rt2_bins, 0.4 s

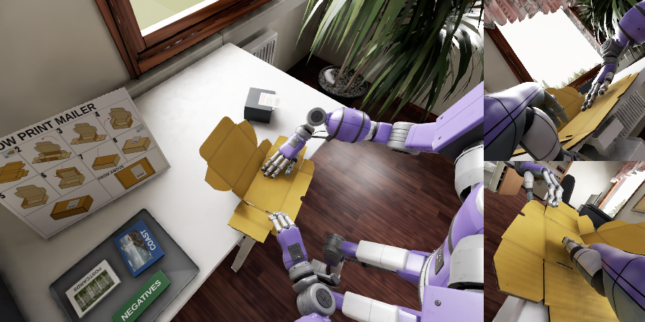R 432 -199 702, 6 28 -96, 30 91 28, 29, tips 55 104 74, 26 142 99, 4 153 102, -18 144 99. L 355 33 762, 52 -46 -72, -52 50 -69, 46, tips 15 -16 125, 21 -78 125, 4 -77 125, -13 -78 122. Base. Camera 380 273 1464, 23 -47 -85, -88 -48 3

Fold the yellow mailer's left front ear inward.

0 128 128 128 128 128 128 217 128 128 128 128 129 127 128 128 128 128 129 127 129 110 152 128 128 128 133 128 128 127 128 128 128 128 128 128 128 128 128 128 128 128
